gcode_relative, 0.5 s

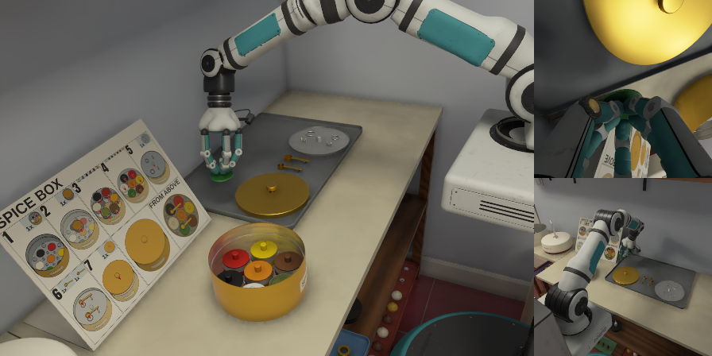R 701 212 114, -14 36 -92, -36 85 39, 10, tips 0 -11 146, 12 -4 147, 9 12 146, -8 11 147, -11 -3 147. Base. Camera 1 960 708, 51 -68 -53, -83 -55 -9

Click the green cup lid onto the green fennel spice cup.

G91 G1 X-90.8 Y63.8 Z43.0 A0.4 B0.1 C19.9 S0.0
